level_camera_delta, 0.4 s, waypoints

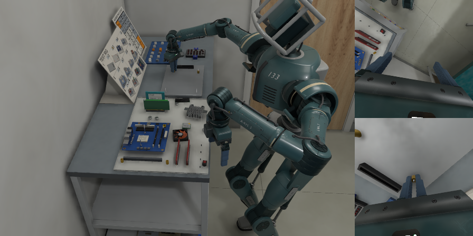R -64 1028 1786, -1 100 0, -66 -1 -75, 11. L 102 802 843, 0 100 0, 25 0 -97, 110. Base. Camera 1916, -3 62 79, 100 4 0

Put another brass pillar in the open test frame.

R500507500501500499489 L500500501 B500500500
